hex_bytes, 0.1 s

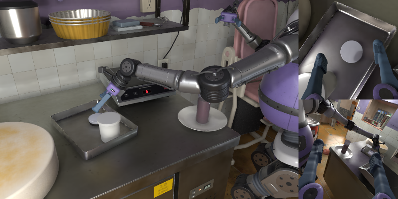R 413 231 1306, -28 7 -96, -96 -11 27, 100. L -207 478 882, -66 75 5, 8 0 100, 100. Camera 581, 0 47 88, 100 0 0

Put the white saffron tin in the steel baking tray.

8008008008008008000008957FE746800800800009
